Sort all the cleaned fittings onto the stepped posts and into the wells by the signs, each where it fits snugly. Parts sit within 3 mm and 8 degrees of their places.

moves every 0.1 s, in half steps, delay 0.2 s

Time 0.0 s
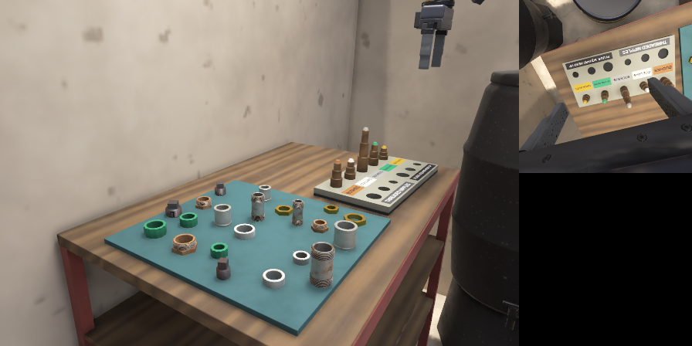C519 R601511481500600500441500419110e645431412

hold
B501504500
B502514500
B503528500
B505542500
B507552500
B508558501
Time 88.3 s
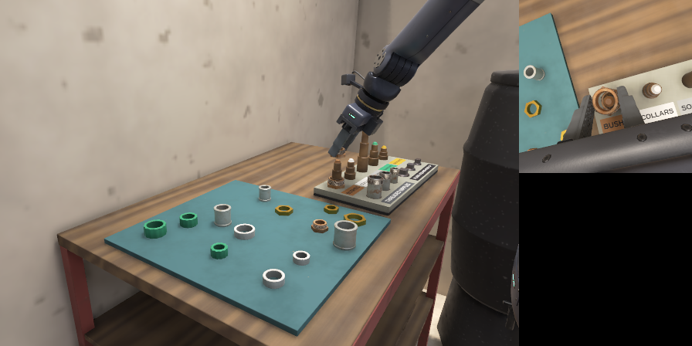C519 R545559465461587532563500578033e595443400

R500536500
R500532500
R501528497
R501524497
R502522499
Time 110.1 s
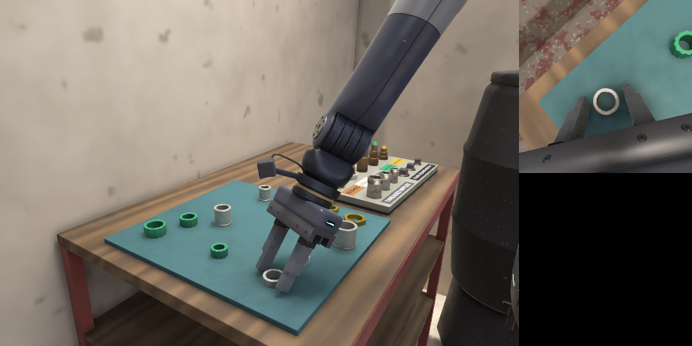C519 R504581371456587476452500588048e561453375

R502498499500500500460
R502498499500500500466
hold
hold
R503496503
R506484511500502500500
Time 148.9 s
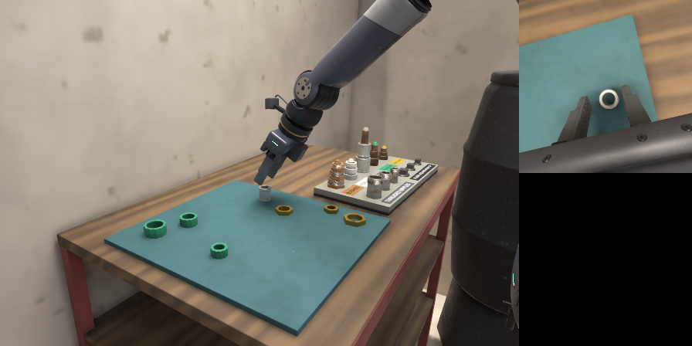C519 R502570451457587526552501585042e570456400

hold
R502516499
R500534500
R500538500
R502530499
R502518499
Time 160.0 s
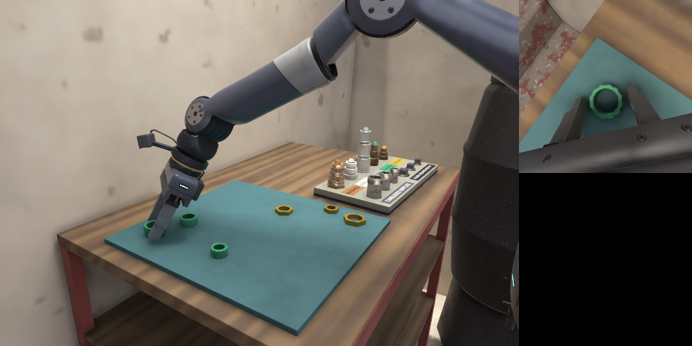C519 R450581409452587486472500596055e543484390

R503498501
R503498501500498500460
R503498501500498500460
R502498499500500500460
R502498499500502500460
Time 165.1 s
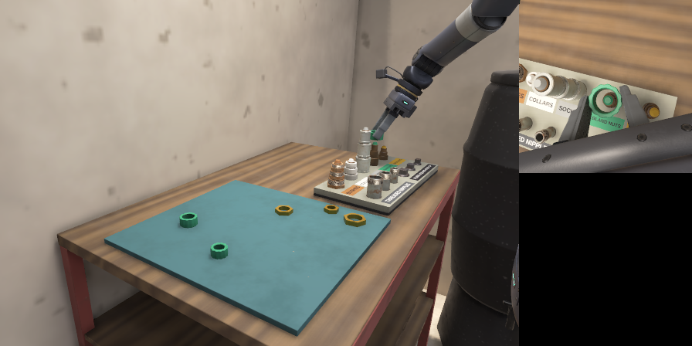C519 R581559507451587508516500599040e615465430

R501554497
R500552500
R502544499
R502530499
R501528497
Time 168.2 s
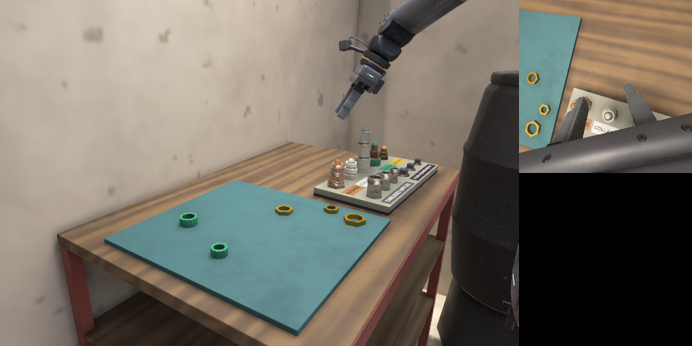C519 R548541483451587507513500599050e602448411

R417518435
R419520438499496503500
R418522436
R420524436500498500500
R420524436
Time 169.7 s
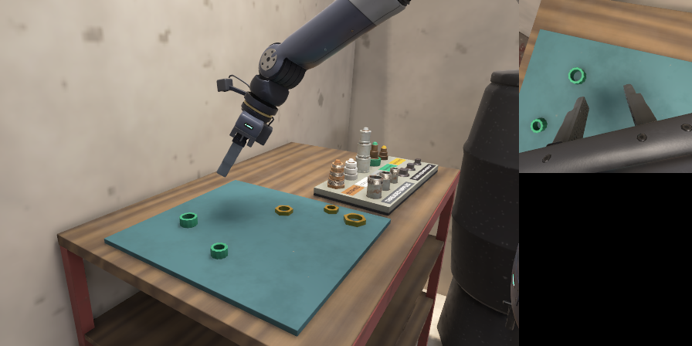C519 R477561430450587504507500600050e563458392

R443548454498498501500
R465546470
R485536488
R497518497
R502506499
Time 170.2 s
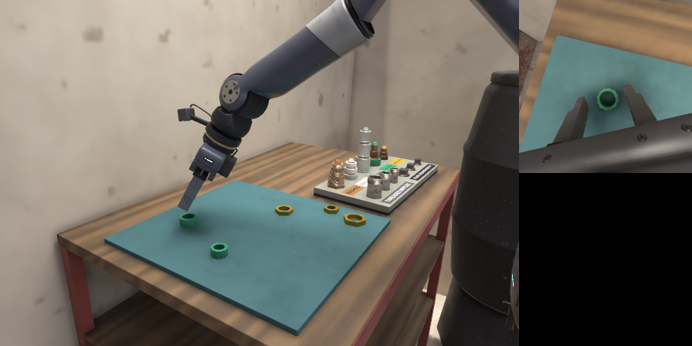C519 R464572420450587502506500600050e553468390

hold
hold
R503512501
R503528501
R502534499500502500500
R502526499
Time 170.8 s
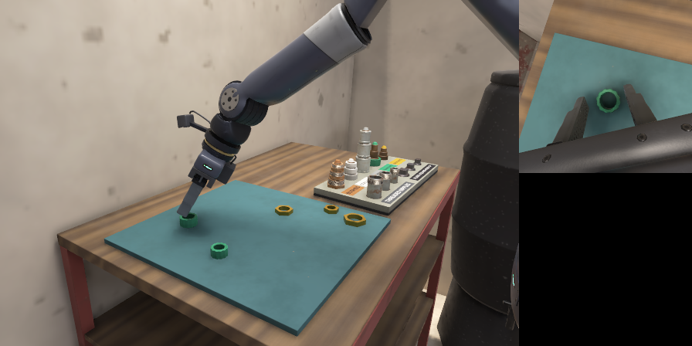C519 R463575420450587502506500600050e551470390

R502514499
hold
hold
hold
R502496499500500500460
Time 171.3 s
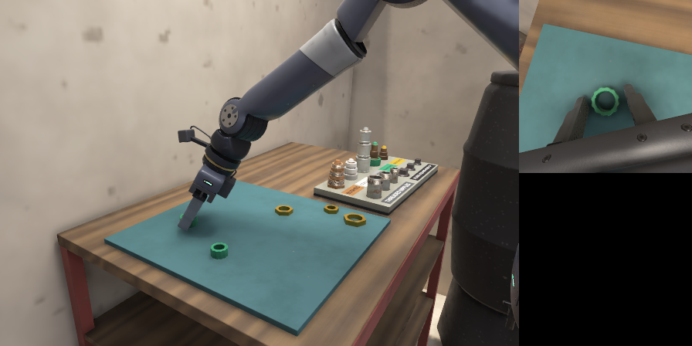C519 R463581420450587503506500600050e549474391

R502498499500500500460
R502498499501500502460
R503498501501500502460
R503498501500500500500
hold
R507490502
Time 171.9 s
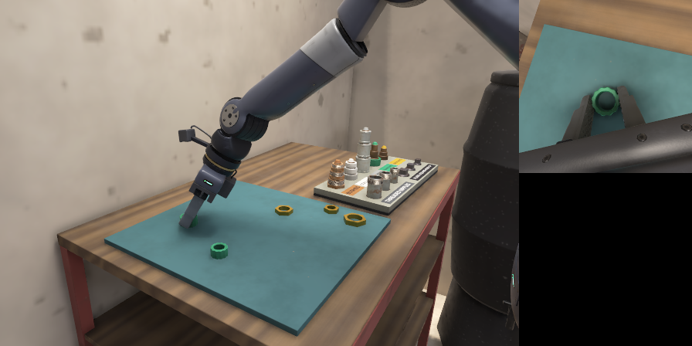C519 R463581420450587503506500600034e549473391

R515472508
R533460523
R556454543
R576456557500502500500
R583462561
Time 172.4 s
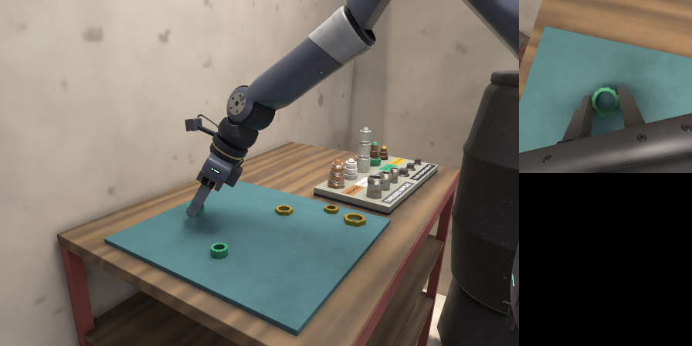C519 R468575423450587503506500600034e552469391

R588466562500502500500
R586468562
R586468562499502498500
R586468564
R584468563500502500500
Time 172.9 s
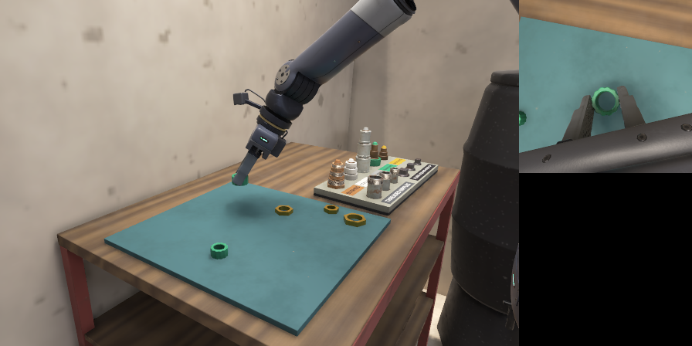C519 R491565440450586504508500600034e567458398

R583470561500504500500
R586468562
R586468562
R586468562502502499500
R583468561
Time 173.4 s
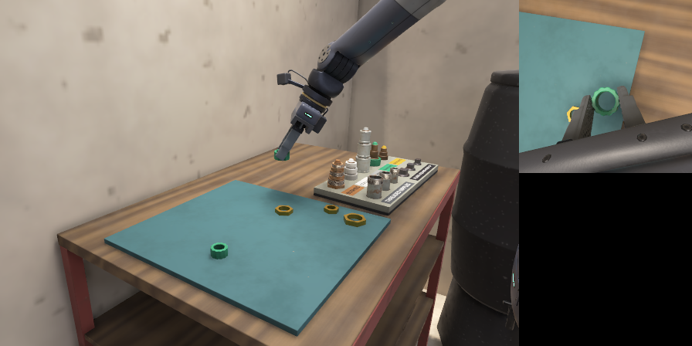C519 R514557457450587505510501599034e581452404

R583468561500502500500
R584470563
R584470563500502500500
R586472562
R586474562499502498500
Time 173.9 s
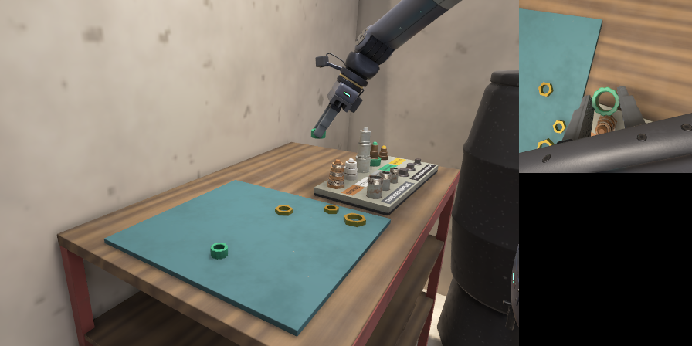C519 R539548476450586506512501599034e597449410

R586478564499504498500
R586482564
R584488563
R584500563500502500500
R584512563
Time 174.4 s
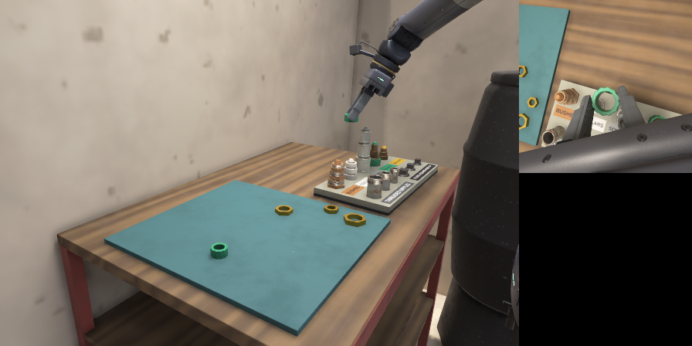C519 R561543492451587506514501599034e605451415

R575534555502502499500
R558558542502502499500
R535566524
R516556510
R503534501
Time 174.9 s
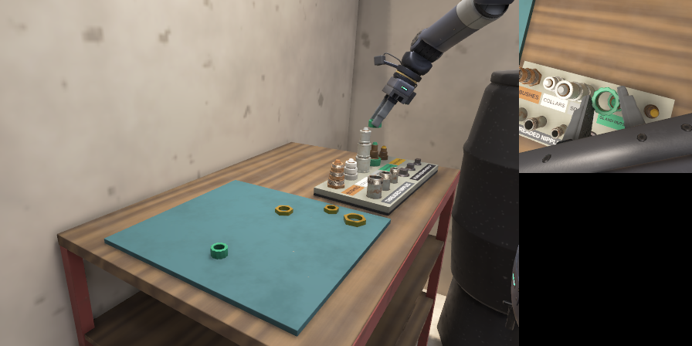C519 R580552507451587507515501599034e614461427

hold
hold
hold
hold
hold
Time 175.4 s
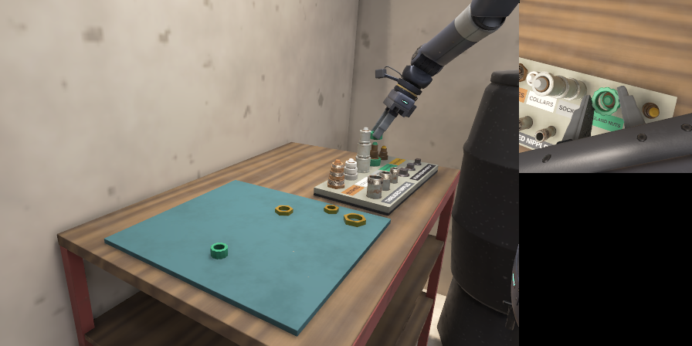C519 R581558507451587507515500599034e615465430

R499500496
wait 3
R501500497501500502500
R501504497
R502518499
R499532498
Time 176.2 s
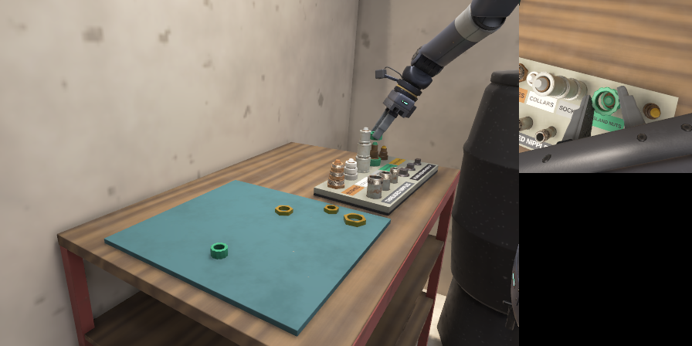C519 R581559507451587507515500599034e615465430

R499536498
R499532498
R501526497
R501524497
R501522497
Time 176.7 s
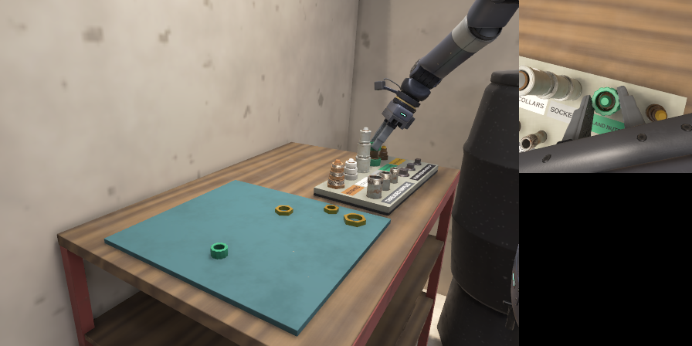C519 R580567507450587507515500599034e615469433

R499522498
R499514498
hold
hold
R501502497500502500510
hold
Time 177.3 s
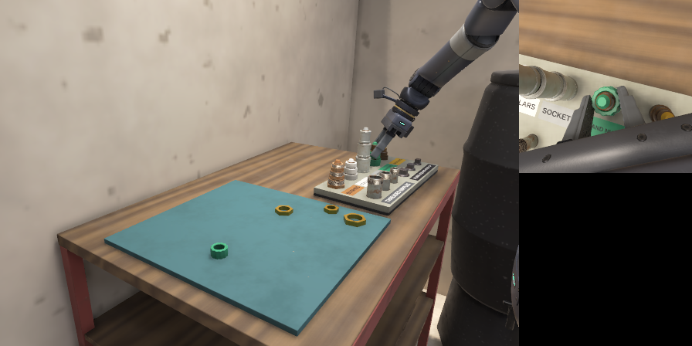C519 R580572507450586508515500599034e614472435

R500500500500500500500
R500496500
R499486498
R499466498
R499442498
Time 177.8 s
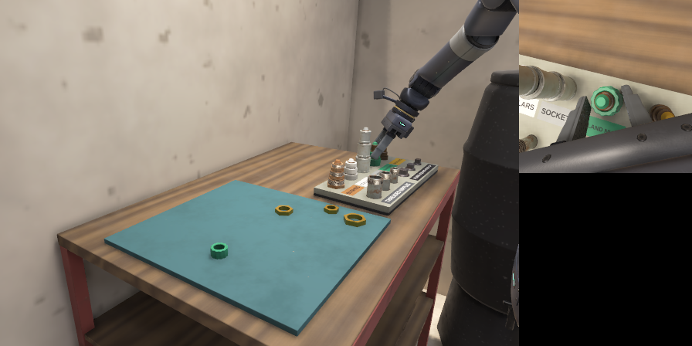C519 R581573507450586508516500599044e614472435

R501418497
R494404489
R481404475500498500500
R462420456500494500500
R448438437500494500500
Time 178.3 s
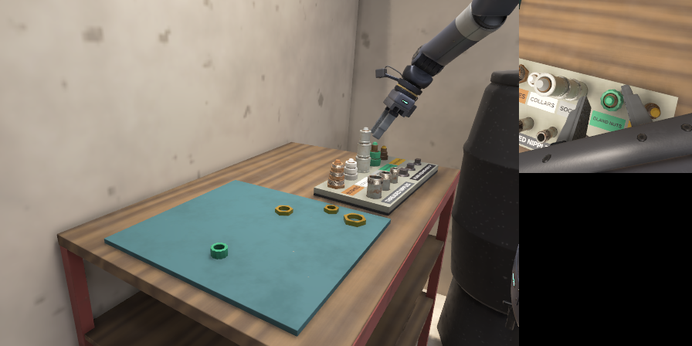C519 R580556507450586508516500599044e615463429

R440462425500494500500
R434480421500492500500
R431494419500492500500
R433502417498492501500
R433506417498492501500
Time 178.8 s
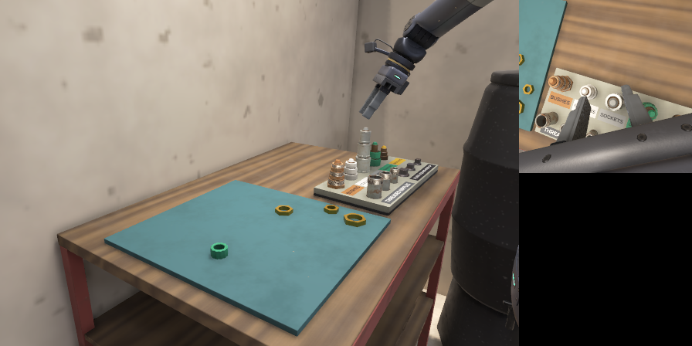C519 R566541490450587505510500599044e609449414

R433510419500492500500
R433516417500492500500
R433518419500492500500
R433520419500492500500
R436522420500492500500
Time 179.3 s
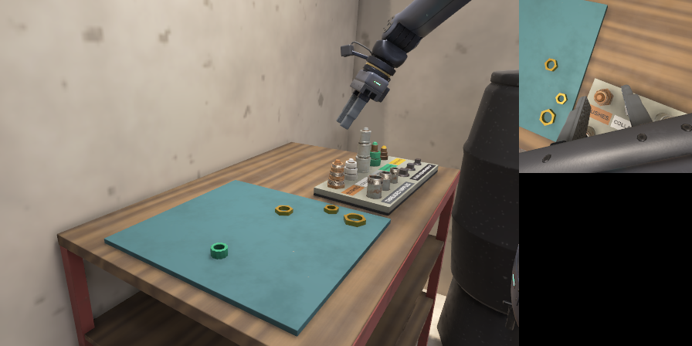C519 R547544468450587502503500600044e602443403

R435524418498492501500
R434524421499492503500
R434522421501494502500
R436522420500494500500
R436524420500492500500
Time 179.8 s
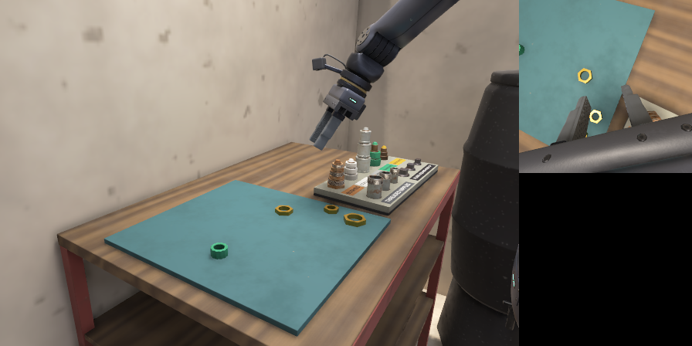C519 R528550446450587498496500600044e593442396

R436524420500492500500
R434524421500492500500
R434522423499492503500
R436522422499492503500
R436522420500492500500
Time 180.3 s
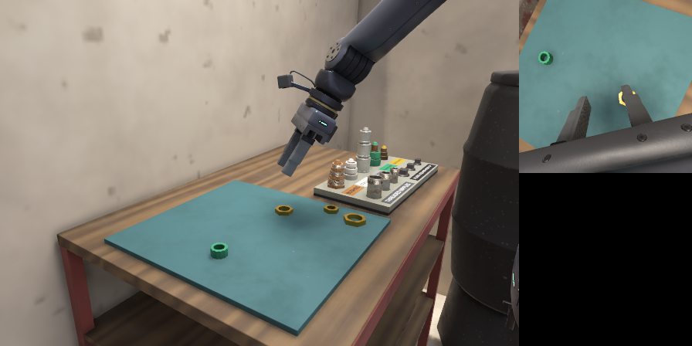C519 R508558422451587494488500599044e579444389

R433524419500492500500
R434524421500494500500
R440530425500494500500
R444536432499494503500
R458540449499494503500
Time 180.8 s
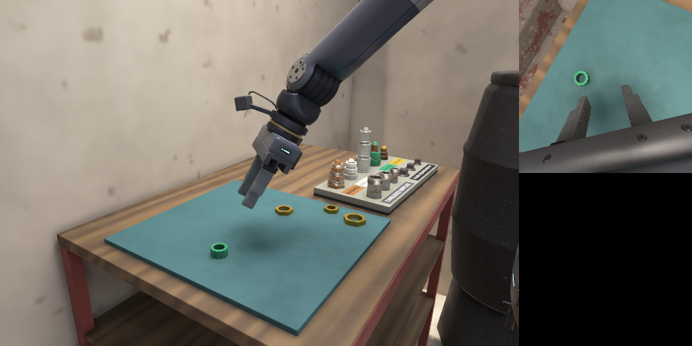C519 R491564402451587491482500598044e569449383

R477536470
R492526488
hold
hold
R503498501500500500500
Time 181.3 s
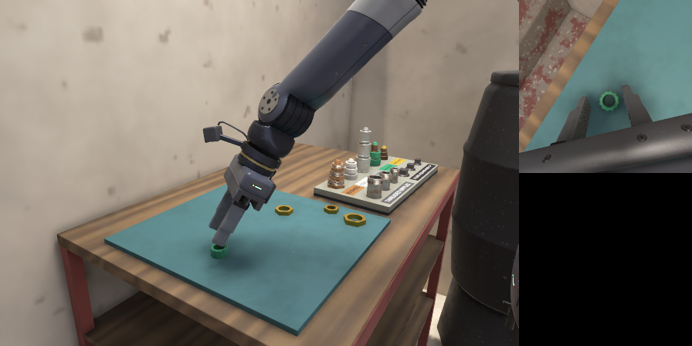C519 R481574390451587489478500598044e558456379

hold
hold
R503512501
R503526501
R502532499
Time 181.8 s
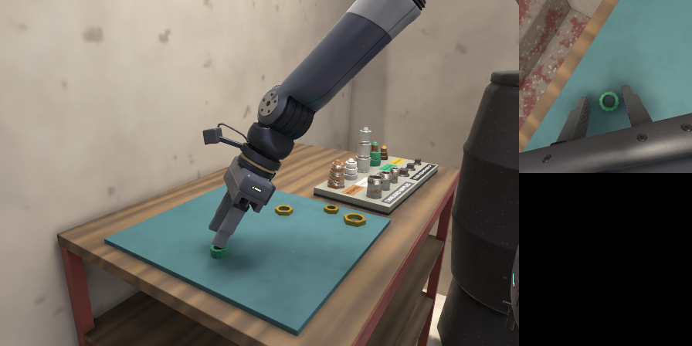C519 R481574390451587489478500598044e558457379

R502524499
R502514499
hold
hold
hold
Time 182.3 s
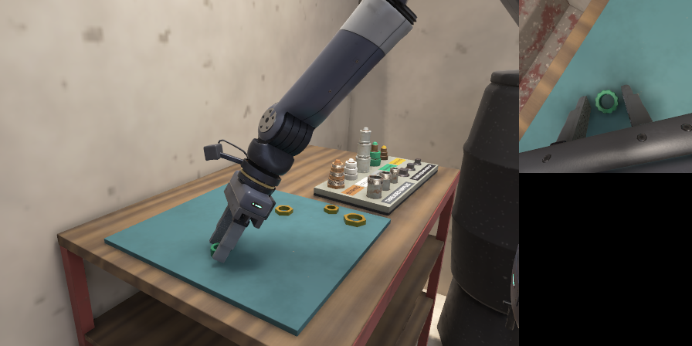C519 R481581390451587489478500598044e555461380

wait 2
R504498501
hold
R503498501
hold
R503498501
R503498501500500500460
R502498499500500500460
R502498499500500500460
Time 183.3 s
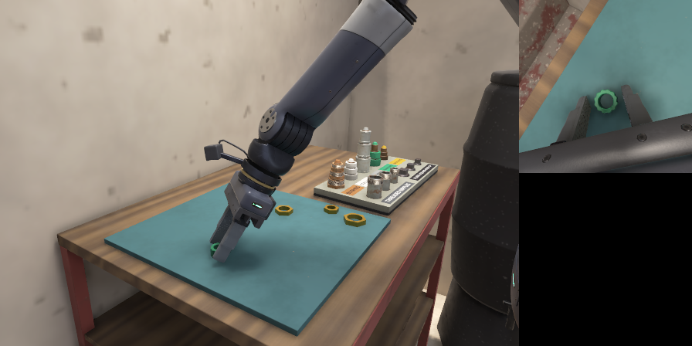C519 R481581390451587489478500598044e555461381

R502498499500500500465
hold
hold
R503496501
R509482508
R519466519500504500500
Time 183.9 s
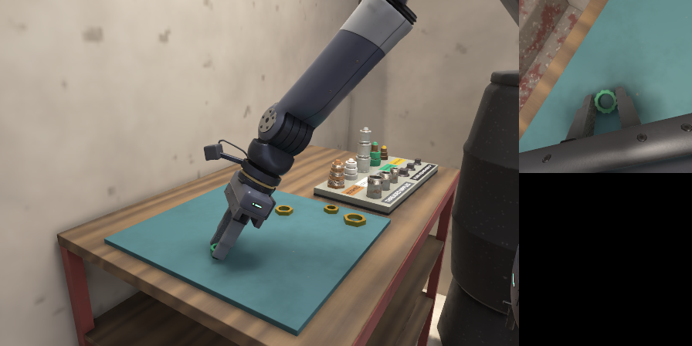C519 R481581390451587489478500598028e555461381

R537458541500508500500
R552458561500512500500
R562462572500516500500
R566466577500518500500
R566470577500518500500
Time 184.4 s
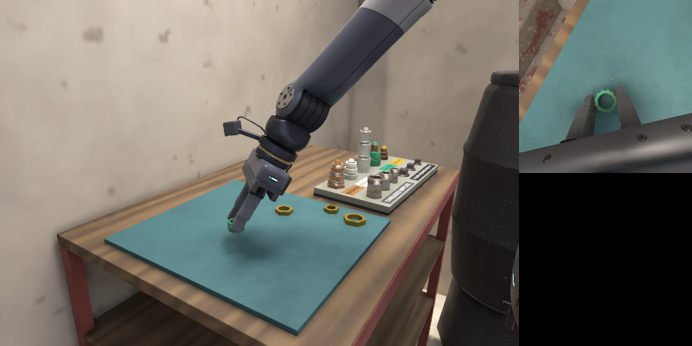C519 R490572401451587492485500599028e562454383

R568470579500518500500
R567470577500516500500
R568470579502518499500
R566472577501518497500
R568470579499518498500
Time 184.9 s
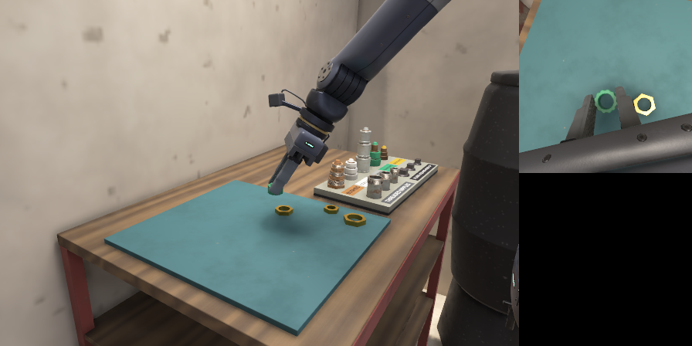C519 R508564422450586500502501600028e577446390

R568470579500518500500
R566472577500516500500
R566470579502518499500
R566472577502518499500
R568470579500518500500
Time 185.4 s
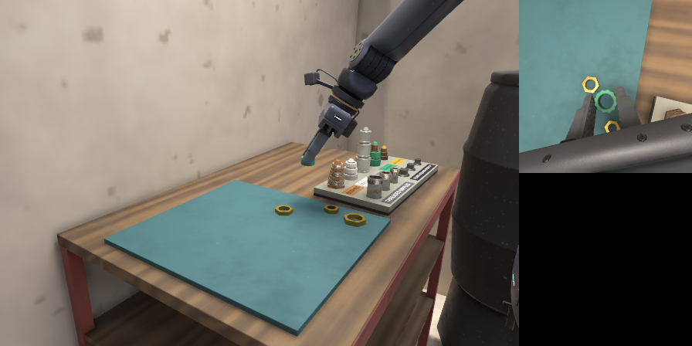C519 R526556444451587509518501598028e589442394

R568470579500518500500
R566472577502516499500
R565472575500516500500
R566474579500518500500
R566476579500518500500
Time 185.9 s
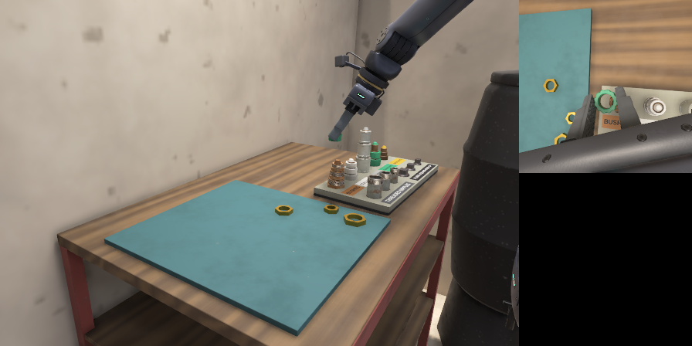C519 R546547468453587517536501593028e601441399

R568478579501518497500
R568482579501518497500
R568490579500518500500
R571496582500518500500
R568510579502518499500
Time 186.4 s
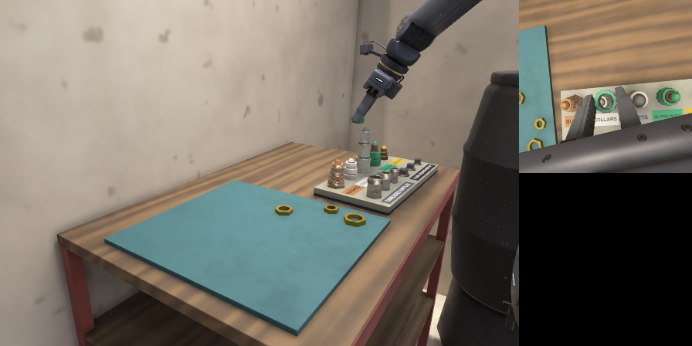C519 R563542487457587524550500587028e606443405

R565526575502518499500
R550550557500514500500
R536564539500510500500
R517558520
R506544504
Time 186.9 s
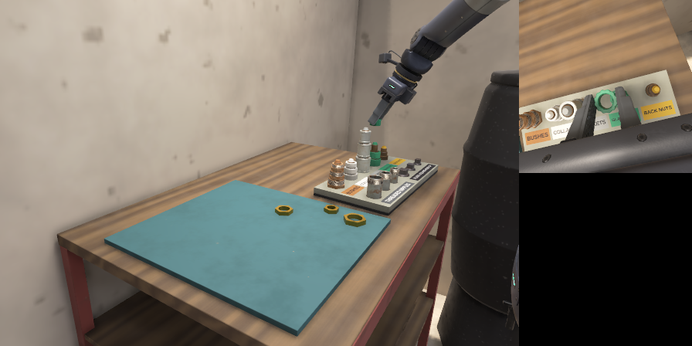C519 R580552507461587530563501578028e612454420

R501524497
hold
hold
hold
hold
hold
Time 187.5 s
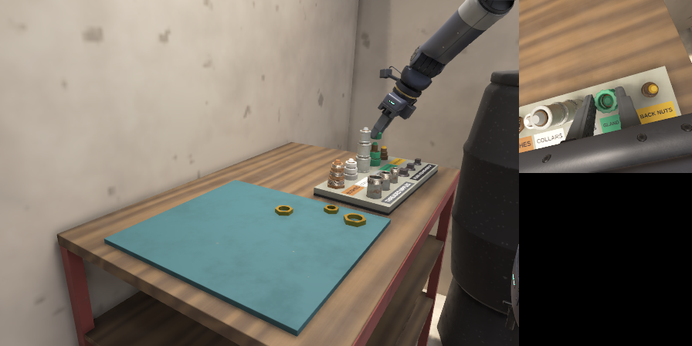C519 R581558508461587531563500578028e612457423

R499500496
hold
R499498498
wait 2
R500502500
R502506499
R502514499
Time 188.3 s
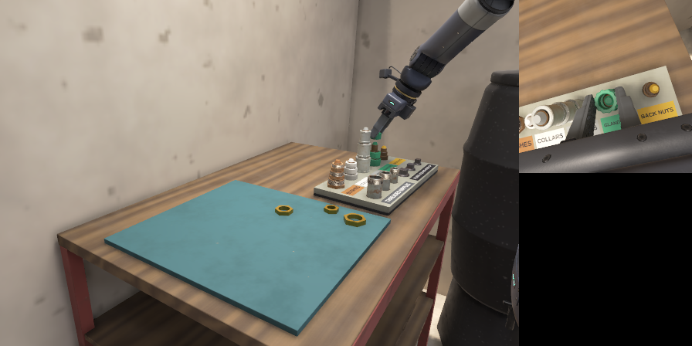C519 R581558508461587531563500578028e612457423

R501522497
R499524498
R499522498
R501522497
R501520497
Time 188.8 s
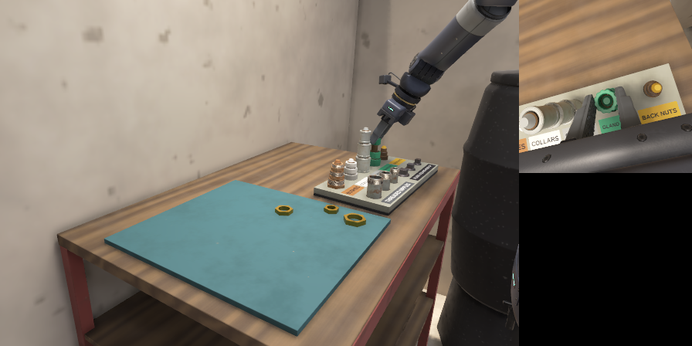C519 R581563508461587531563500578028e612459425

R499512498
hold
hold
R501500497500500500525
hold
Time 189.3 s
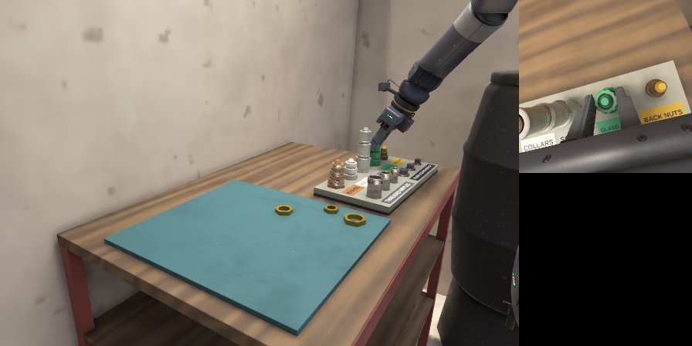C519 R581567508461587531563500578028e611461426

hold
hold
R500498500
hold
R499496498
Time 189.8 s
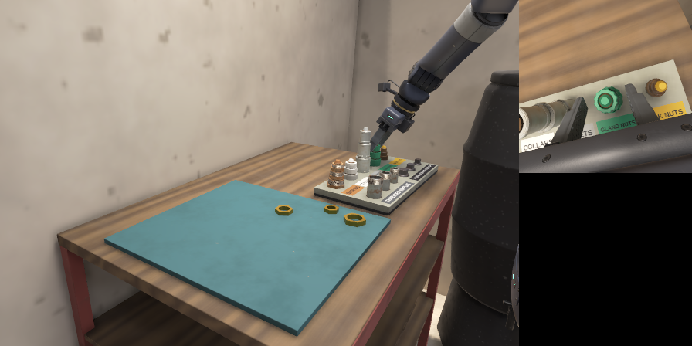C519 R581567508461587531563500578053e611461426

R499478498
R499456498
R499432498
R498414494
R491410473501498502500
R482420451
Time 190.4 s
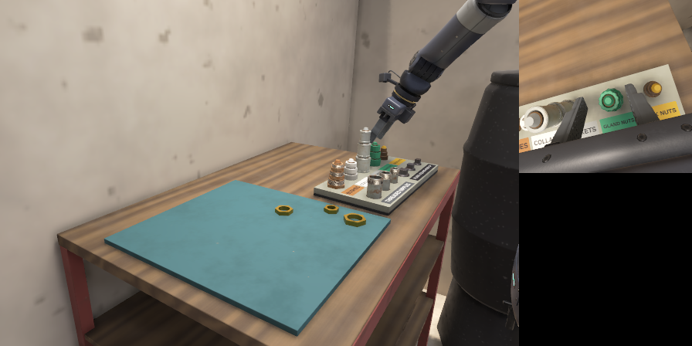C519 R581559508461587531563500578053e612457423

R472450427503496501500
R464478411503496501500
R462500405501496502500
R465514406501494502500
R465524406501494504500
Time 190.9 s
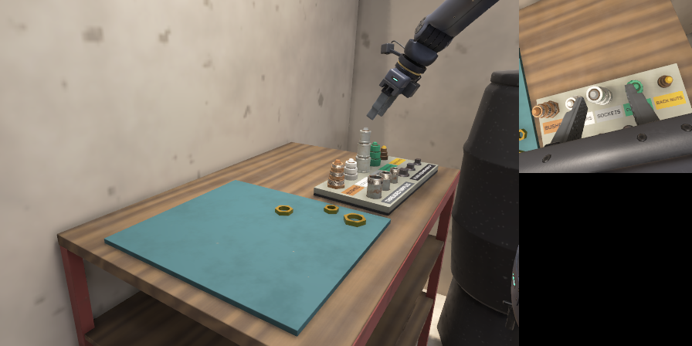C519 R574542493460586532561500579053e611443406

R465528406501494504500
R463534407501494502500
R464536409501496502500
R466536410501496502500
R466536410501494504500
